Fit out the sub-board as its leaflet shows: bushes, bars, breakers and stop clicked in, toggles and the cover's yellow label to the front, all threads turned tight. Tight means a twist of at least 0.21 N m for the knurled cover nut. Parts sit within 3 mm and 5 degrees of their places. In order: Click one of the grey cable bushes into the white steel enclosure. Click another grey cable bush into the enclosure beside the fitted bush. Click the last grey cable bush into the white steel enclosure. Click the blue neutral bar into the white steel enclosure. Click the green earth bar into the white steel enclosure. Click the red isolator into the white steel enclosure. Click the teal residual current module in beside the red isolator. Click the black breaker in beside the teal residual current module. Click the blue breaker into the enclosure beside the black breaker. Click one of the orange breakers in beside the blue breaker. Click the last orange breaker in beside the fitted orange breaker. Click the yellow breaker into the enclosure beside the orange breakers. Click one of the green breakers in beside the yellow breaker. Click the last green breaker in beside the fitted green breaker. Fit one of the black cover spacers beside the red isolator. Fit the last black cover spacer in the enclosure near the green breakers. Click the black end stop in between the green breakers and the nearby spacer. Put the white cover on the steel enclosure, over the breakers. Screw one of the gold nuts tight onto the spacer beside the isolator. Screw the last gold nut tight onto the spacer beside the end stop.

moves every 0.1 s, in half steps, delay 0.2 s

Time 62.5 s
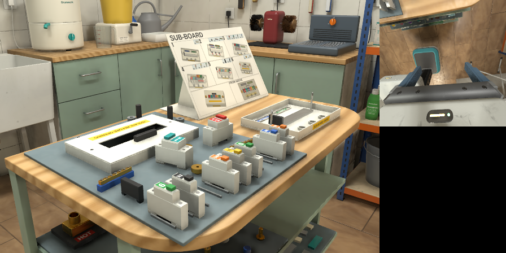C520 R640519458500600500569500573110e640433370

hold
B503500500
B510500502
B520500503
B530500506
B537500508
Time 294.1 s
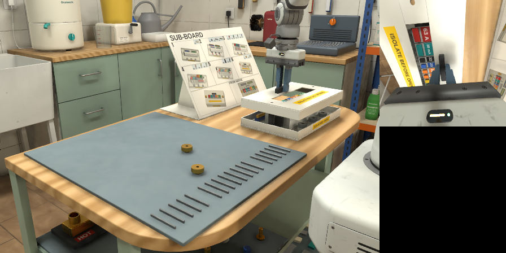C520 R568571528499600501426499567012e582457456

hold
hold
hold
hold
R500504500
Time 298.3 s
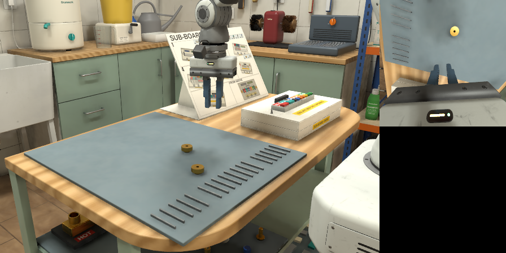C520 R506568469500600500405500530018e554445424

R451542455500492500500
R471554474499494502500
R487558487
R497548496
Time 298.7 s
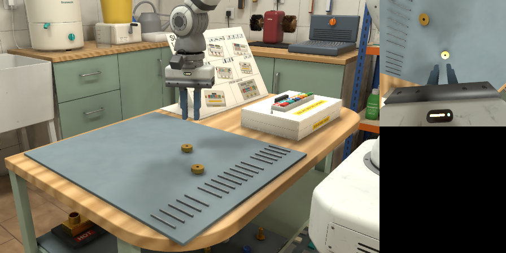C520 R494575457501600500402501522018e545450422

R501534498
R502516501
hold
R500500500
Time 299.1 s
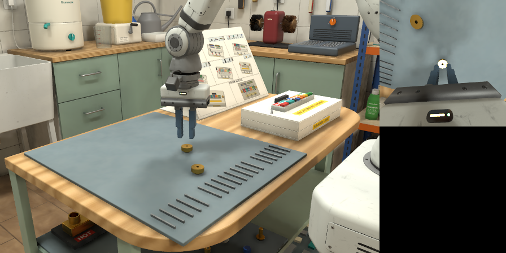C520 R493584456500600500402500521018e541453425

hold
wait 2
R500504500500500500522
R501510503
R501514503
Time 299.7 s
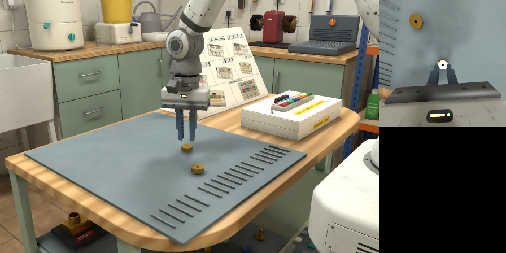C520 R493584456500600500402500521018e541453425

R501514503
R499516502
R499520502
R500522500
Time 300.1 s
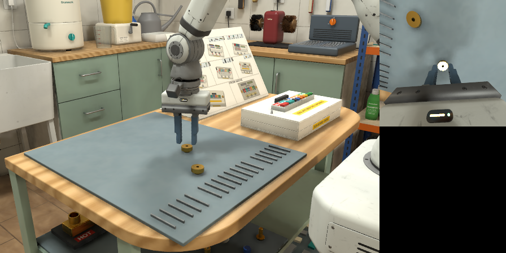C520 R493587457500600500402500521032e540455426

R500518500
R501510498
R500504500
hold
